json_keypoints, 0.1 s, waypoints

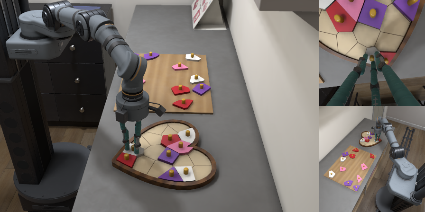R 511 -482 837, -3 0 -100, 56 -83 -2, 27. Base. Camera 659 -1394 1622, -6 83 -56, 100 7 0
{"arm": {"points": [514.0, -482.0, 957.4, 497.3, -462.5, 837.9, 523.8, -501.2, 837.1]}, "base": [0.0, 0.0, 0.000]}

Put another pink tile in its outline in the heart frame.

{"arm": {"points": [514.0, -480.9, 965.4, 497.2, -461.6, 845.9, 523.7, -500.2, 845.1]}, "base": [0.0, 0.3, 0.000]}
